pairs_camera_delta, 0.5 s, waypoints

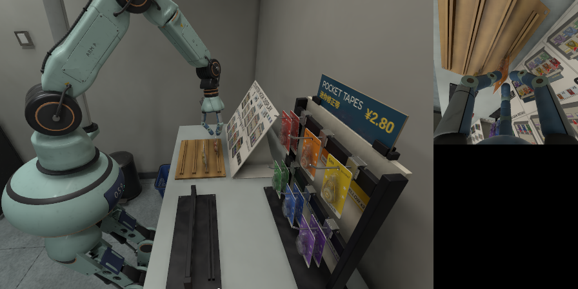R -5 -56 895, 11 93 34, 99 -11 -1, 17, tips 0 -17 147, 14 8 146, -14 8 147. Base. Camera 530, -2 -85 -53

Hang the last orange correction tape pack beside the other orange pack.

position x=+0 y=+0 z=+0 grip=-17 thumb thumb_x=+0 thumb_y=+10 thumb_z=+0 index index_x=-7 index_y=-5 index_z=+0 middle middle_x=+8 middle_y=-4 middle_z=+0 | base forward=+0 left=+0 turn_left=+0.0
